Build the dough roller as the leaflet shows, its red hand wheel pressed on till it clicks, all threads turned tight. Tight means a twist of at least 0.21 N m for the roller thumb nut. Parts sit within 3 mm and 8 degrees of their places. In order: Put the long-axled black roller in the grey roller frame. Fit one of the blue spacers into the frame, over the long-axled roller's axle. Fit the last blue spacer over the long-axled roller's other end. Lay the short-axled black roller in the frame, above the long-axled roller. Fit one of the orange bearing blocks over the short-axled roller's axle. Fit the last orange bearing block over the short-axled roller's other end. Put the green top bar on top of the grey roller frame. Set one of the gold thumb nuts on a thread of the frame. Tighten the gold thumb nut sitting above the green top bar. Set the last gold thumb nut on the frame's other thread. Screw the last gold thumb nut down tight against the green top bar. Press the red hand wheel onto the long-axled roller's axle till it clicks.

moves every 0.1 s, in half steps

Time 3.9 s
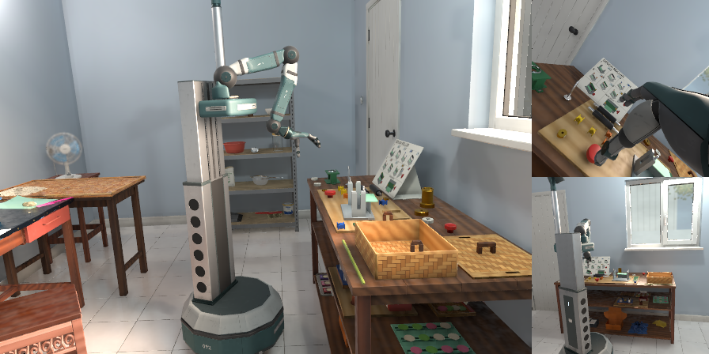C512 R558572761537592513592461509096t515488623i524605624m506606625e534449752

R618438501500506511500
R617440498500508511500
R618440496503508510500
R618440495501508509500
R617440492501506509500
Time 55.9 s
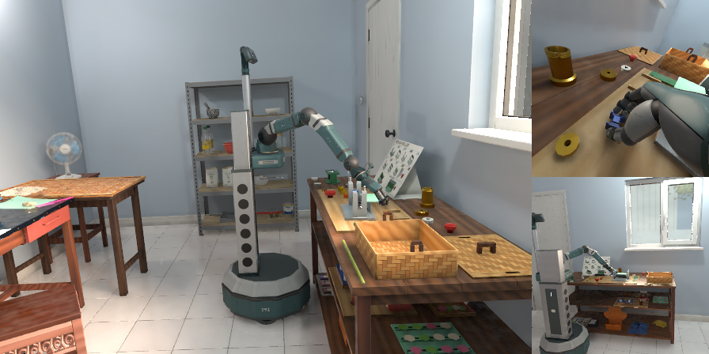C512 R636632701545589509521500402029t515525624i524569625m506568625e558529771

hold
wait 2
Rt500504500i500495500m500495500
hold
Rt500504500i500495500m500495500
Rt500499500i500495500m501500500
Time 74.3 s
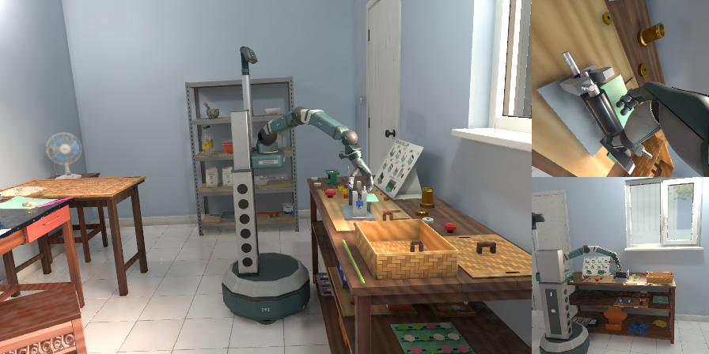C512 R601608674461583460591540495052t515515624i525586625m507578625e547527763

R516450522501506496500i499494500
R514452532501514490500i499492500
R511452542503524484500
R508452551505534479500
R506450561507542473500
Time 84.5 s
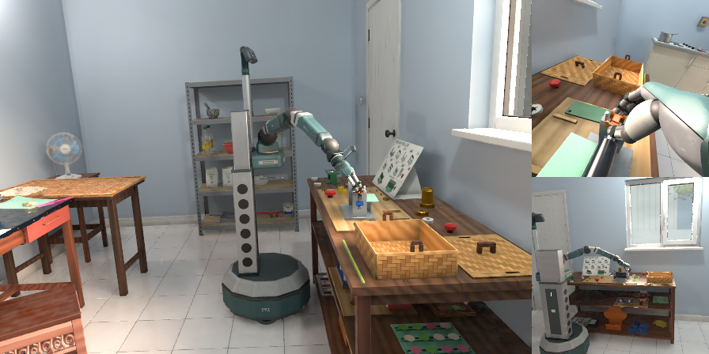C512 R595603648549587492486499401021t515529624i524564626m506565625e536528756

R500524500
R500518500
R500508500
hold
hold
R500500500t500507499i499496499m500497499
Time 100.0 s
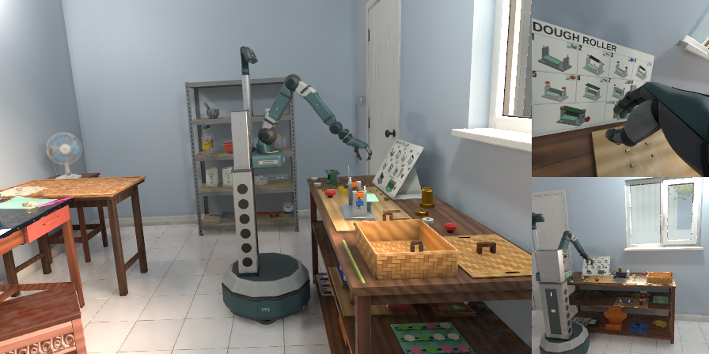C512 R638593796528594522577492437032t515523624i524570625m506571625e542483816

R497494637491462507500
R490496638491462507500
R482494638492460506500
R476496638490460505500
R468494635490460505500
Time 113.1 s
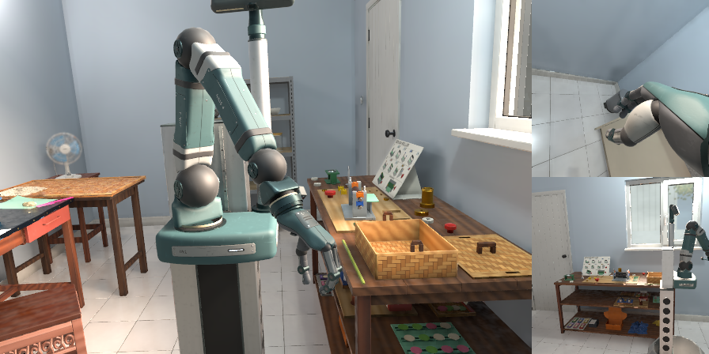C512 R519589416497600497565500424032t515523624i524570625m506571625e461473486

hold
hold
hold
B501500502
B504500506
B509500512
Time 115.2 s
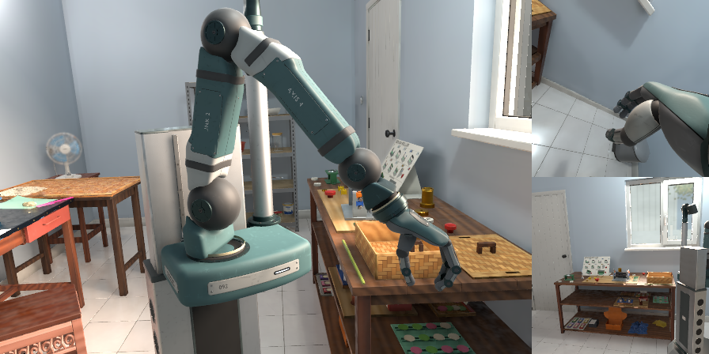C512 R571589412499600496595500469032t515523624i524570625m506571625e485473442

B556504579
B557505582
B559505584
B559505584
B560505585
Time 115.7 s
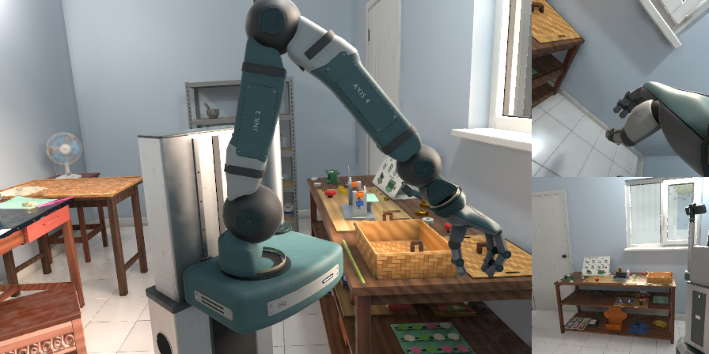C512 R599589423500600496600500499032t515523624i524570625m506571625e508473424

B561505586
B562506587
B561506588
B561506587
B561506584
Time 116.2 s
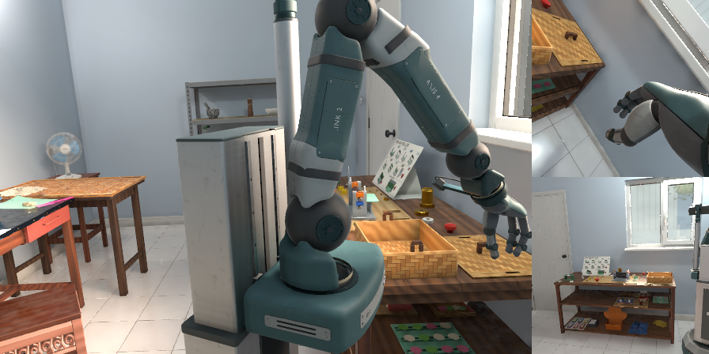C512 R623589442502600497595500532032t515523624i524570625m506571625e537473414

B560505583
B559505583
B557505582
B556505581
B555505577
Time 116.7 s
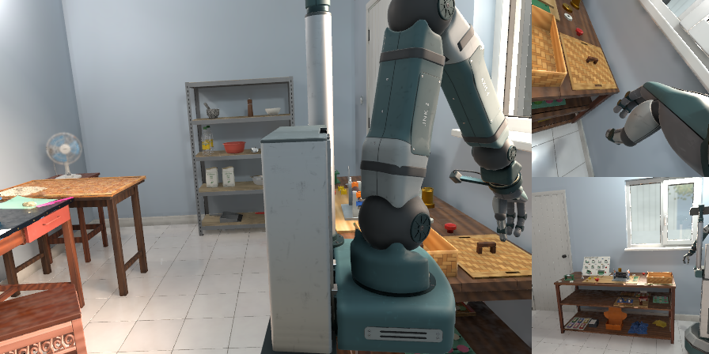C512 R640589467503600497580500560032t515523624i524570625m506571625e567473414

B553505573
B551504570
B548504565
R500500500 B546504562
B543503558
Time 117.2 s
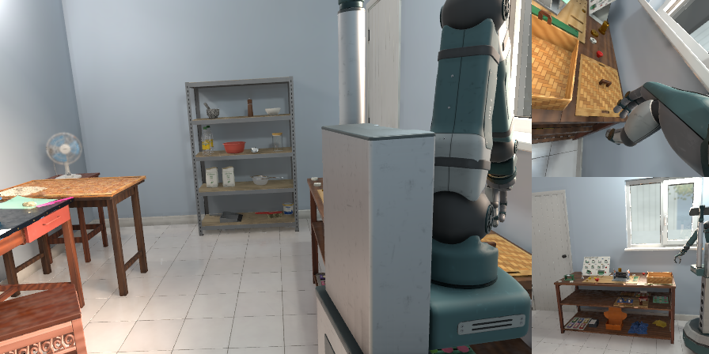C512 R647589493503600498561500579032t515523624i524570625m506571625e591473421

B541503553
B538503549
B535502544
B531502538
B527501534
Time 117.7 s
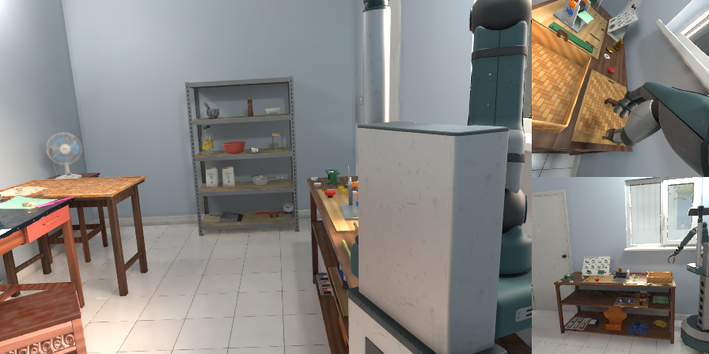C512 R648589512504600499544500590032t515523624i524570625m506571625e607473431

B524501529
B521501524
R501500498 B518501520
B513501515
B509500511
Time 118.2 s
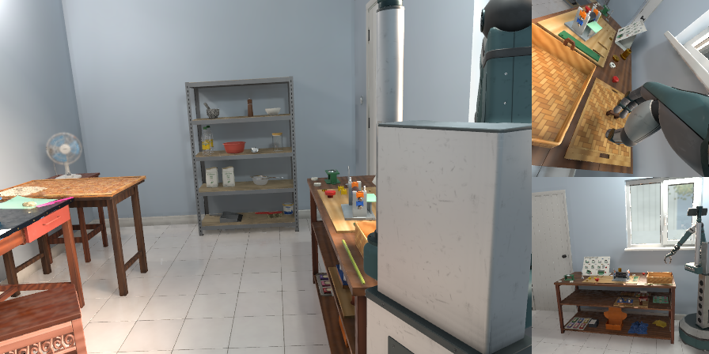C512 R649589522504600499535500594032t515523624i524570625m506571625e615473437

B506500508
B503500505
B500500507
R500498500 B499500515
B500500526
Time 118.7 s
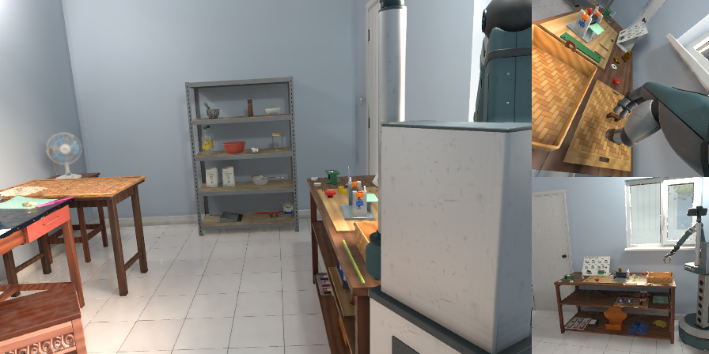C512 R647589523504600499533500595032t515523624i524570625m506571625e616473438

R500500500 B501500535
B501500543
R498500499 B500500550
B500500558
B500500565
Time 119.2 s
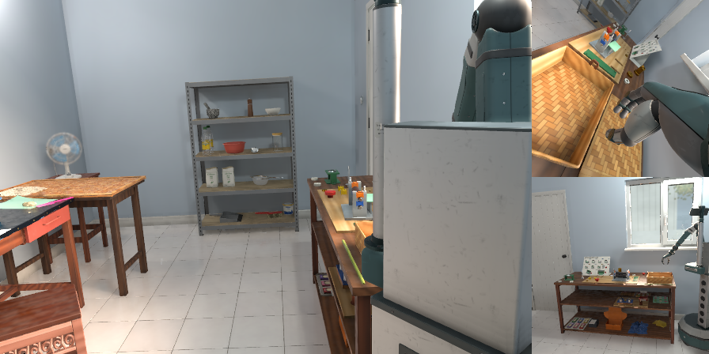C512 R629589530504600500517500599032t515523624i524570625m506571625e613473441

R499500502 B500500570
B500500574
B501501579
B501501581
B500501582
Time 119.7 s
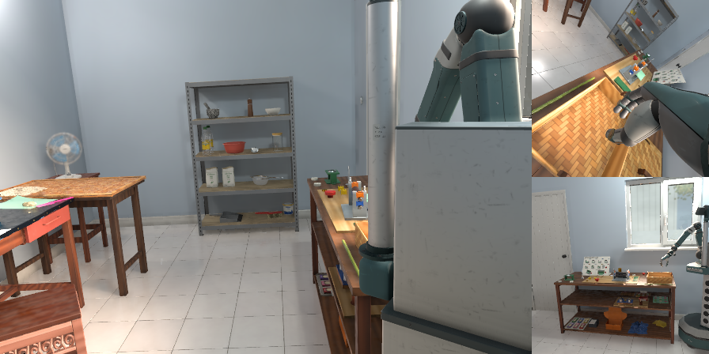C512 R597589535504600501489500599032t515523624i524570625m506571625e606473445

B500501583
B500501584
B500501581
B500501577
B500501574
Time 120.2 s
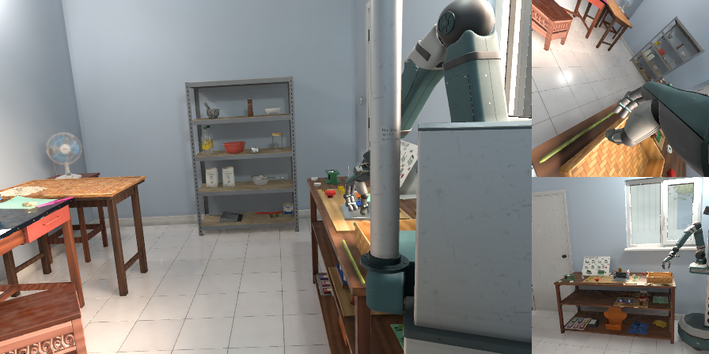C512 R563589530503600502460500592032t515523624i524570625m506571625e598473447

B500501569
B500501563
B499501556
B499501548
B499501540
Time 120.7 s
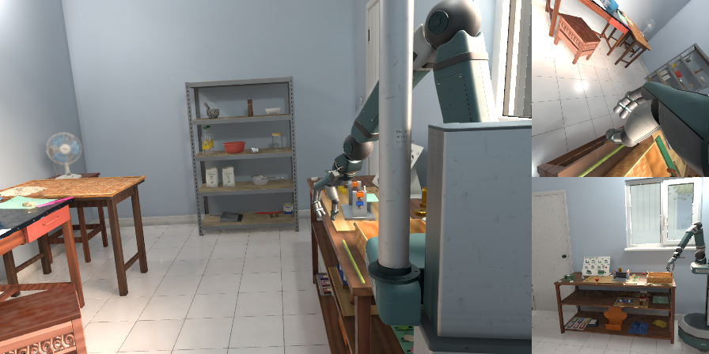C512 R539589520503600503440500580032t515523624i524570625m506571625e592473446

R502500501 B500501531
R502500501 B500501522
B500501512
hold
R502500501
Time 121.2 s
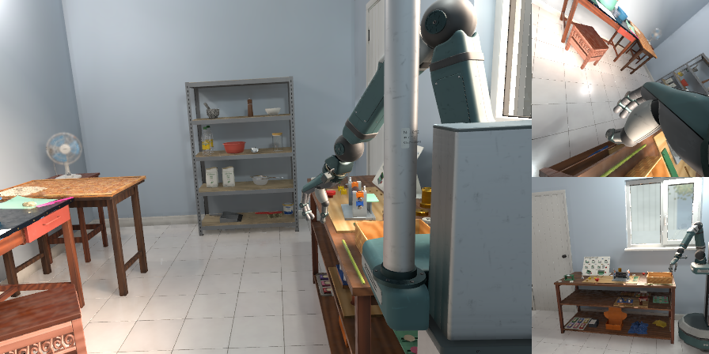C512 R532589516503600503435500576032t515523624i524570625m506571625e590473446

hold
R500500500
hold
hold
R505502523500504500500t500495500i500505500m500505500 B500500500
R511506548500510500500t500483500i500517500m500517500
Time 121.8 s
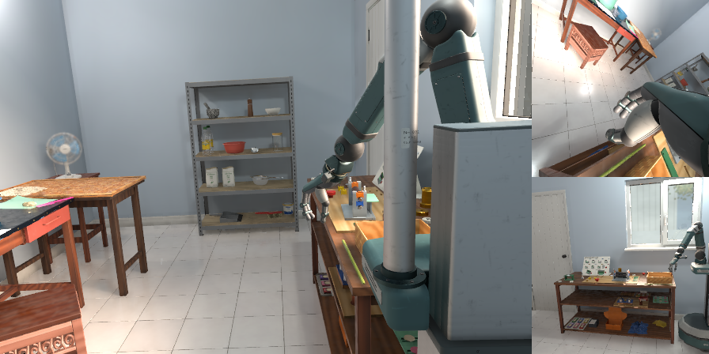C512 R533589517503600503436500577034t515522624i524571625m506572625e590474447

R520512577500516500500t500481500i500519500m500519500
R529514599500520500500
R541514614500522500500
R552516620500524500500
R561516618502524501500
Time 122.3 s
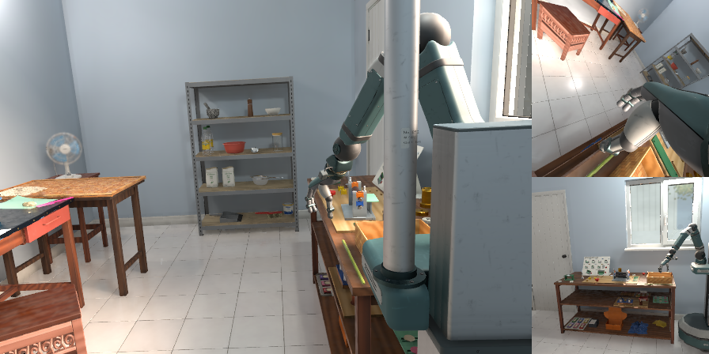C512 R540593542503600501451500587072t515503624i524590625m506590625e585478462

R568514615503522499500
R576514611503522499500
R583514609500522500500
R589514605500522500500
R592514600502522501500
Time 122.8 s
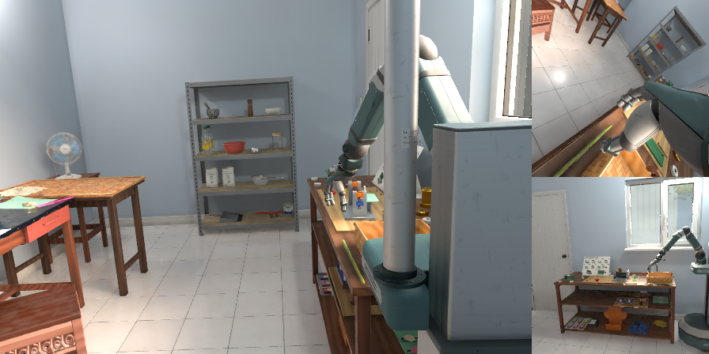C512 R559597571504600500469501595072t515503624i524590625m506590625e587486480

R599514594502522501500
R605514589503520499500
R606514584503520499500
R610514580500520500500
R611514577500520500500
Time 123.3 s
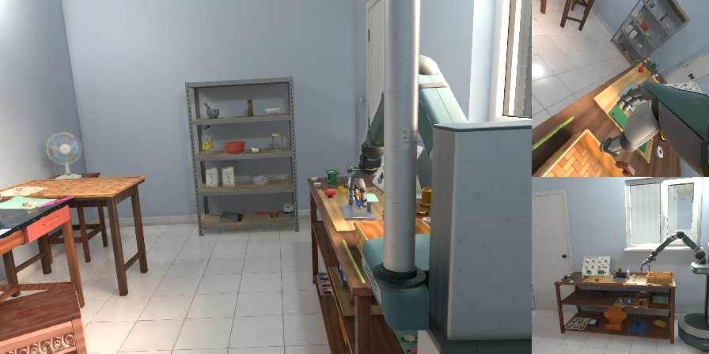C512 R585600594504600500488501599072t515503624i524590625m506590625e595497494

R612518575503518499500
R605524575503516499500
R593530573502514501500
R569532564502510501500
R542532555502506501500
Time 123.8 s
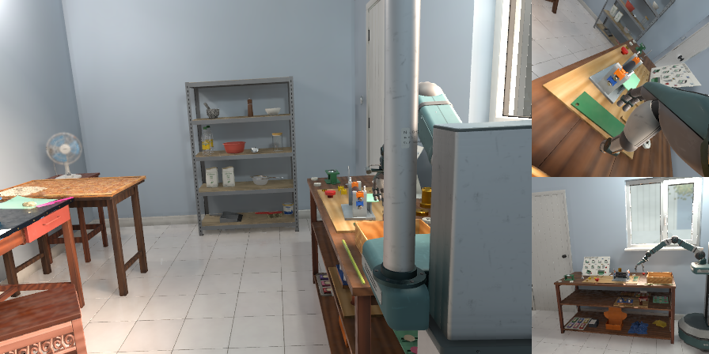C512 R609607613504600499502501600072t515503624i524590625m506590625e604513507

R521534550
R511540548
R506550542
R503556535
R502548520
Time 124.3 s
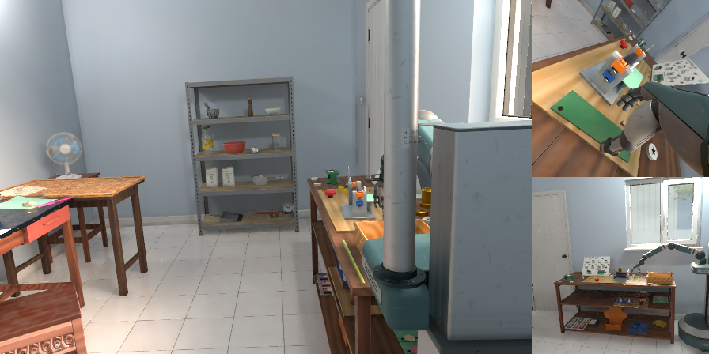C512 R612619625504600499503500600072t515503624i524590625m506590625e606531515

R501532509
R500514500
R500504500
R500498500500500500500
R500500500
hold
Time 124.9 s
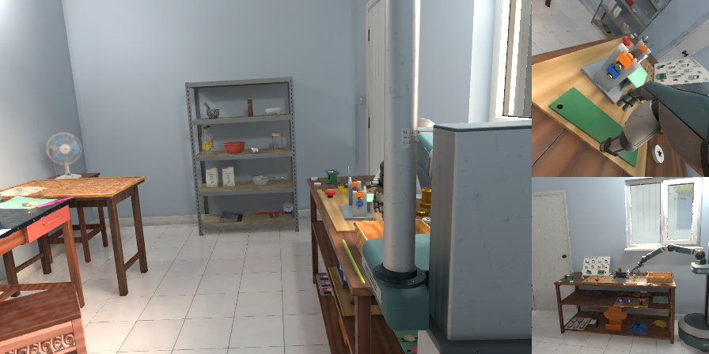C512 R612623626504600500503500600072t515503624i524590625m506590625e606535516

hold
hold
R503514499
R503530499
R503542499
R502540501
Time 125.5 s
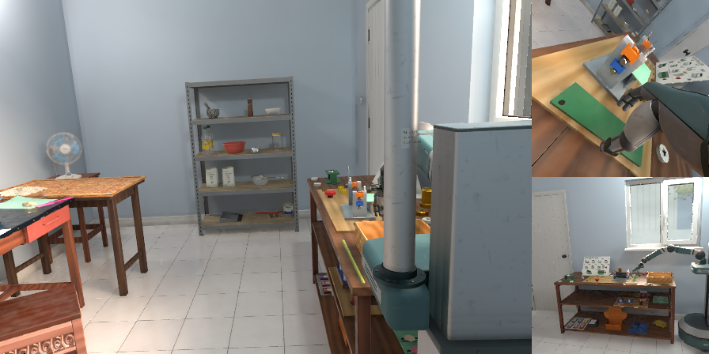C512 R612628626504600500503500600072t515503624i524590625m506590625e606538517

R500532500
R500524500
hold
hold
hold
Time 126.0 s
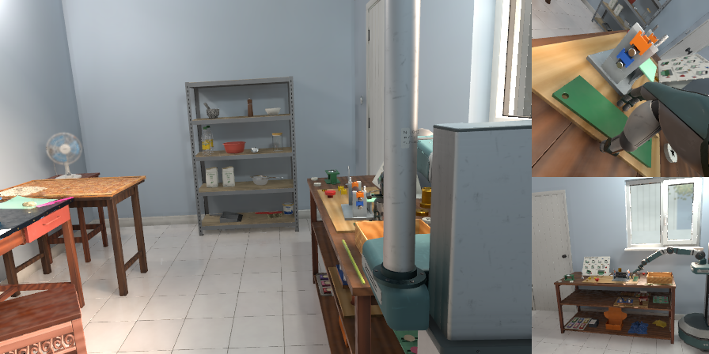C512 R612633626504600500503500600072t515503624i524590625m506590625e606542518

Rt500506500i500494500m500495500
hold
Rt500506500i500494500m500495500
Rt500505500i500494500m500495500
Rt500505500i500495500m500495500
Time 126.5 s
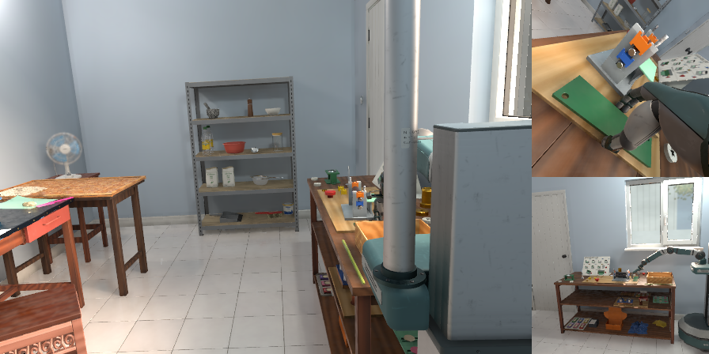C512 R612633626504600500503500600059t515510624i524583625m506584625e606542518

Rt500504500i500495500m500495500
Rt500499500i499500500m500499500
Rt501509500i499496500m500496500
Rt501522497i499490499m500491498
Rt502534493i499484498m500485496
Ri499484498
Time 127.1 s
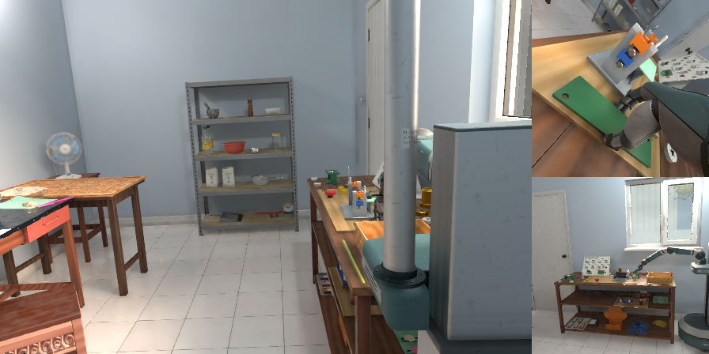C512 R612633626504600500503500600052t515513624i524580625m507581625e606542518

R500496500t503534492i499481497m499483496
R500494500t503533492
R501496498m499486496
R500492500t503528492i499486497m499485496
R500486500t503529491
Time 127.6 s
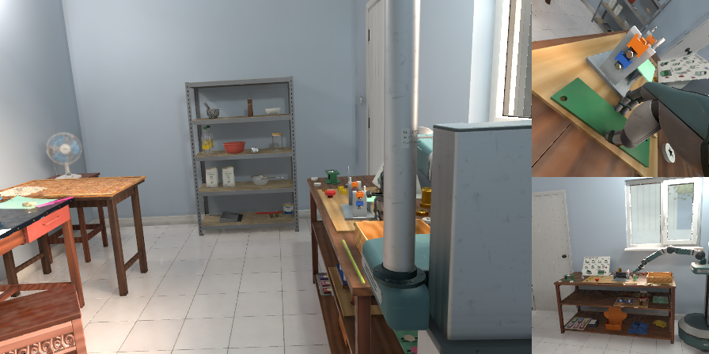C512 R612632626504600500503500600041t514520624i524574625m507577625e606541518

R500476500
R500460500
R500450500
R501454498
R500470500
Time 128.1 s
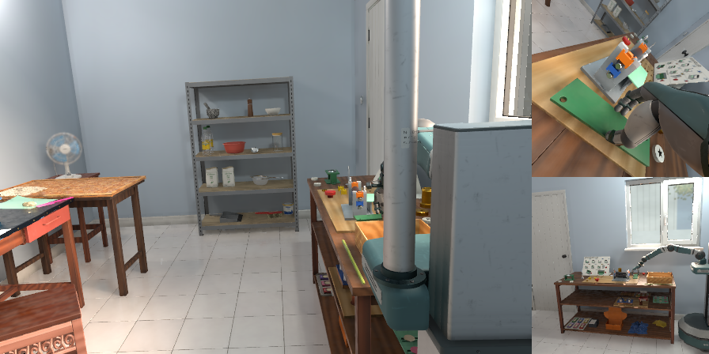C512 R612623626504600500503500600041t514520624i524574625m507578625e606534516

R500484500
hold
hold
hold
hold
R500480500
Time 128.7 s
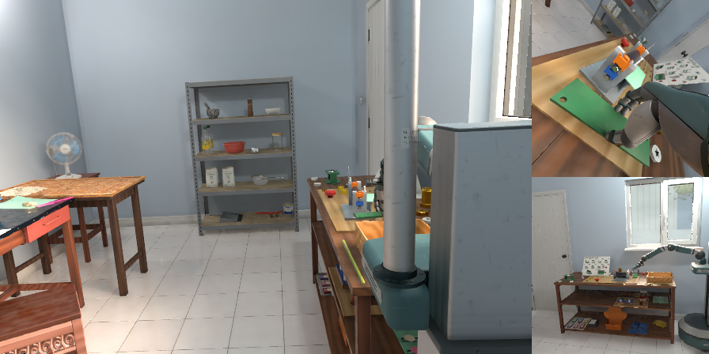C512 R612621626504600500503500600041t514520624i524574625m507578625e606533516

R501460498
R501438496
R500426489
R498420480
R497422472
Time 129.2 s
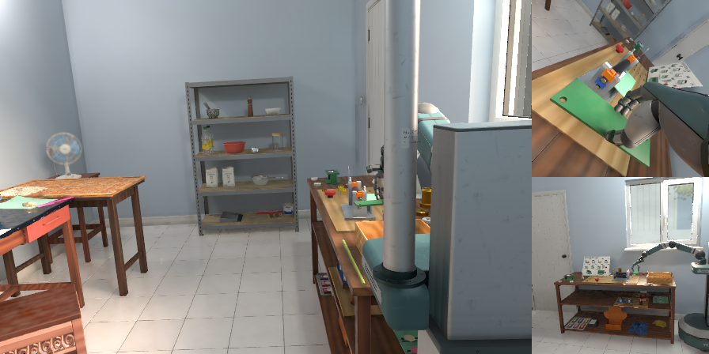C512 R612606624504600500503500600041t514520624i524574625m507578625e606522512

R499426468
R499432466
R499446472
R498462480
R499480491
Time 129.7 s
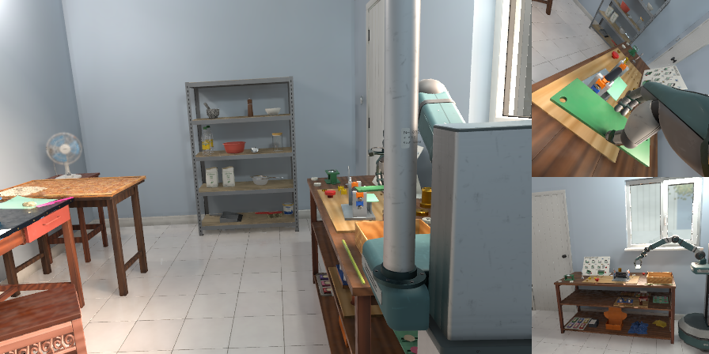C512 R612590616504600500503500600041t514520624i524574625m507578625e605509504

hold
hold
hold
hold
R480498491500496500500
R456498480500494500500
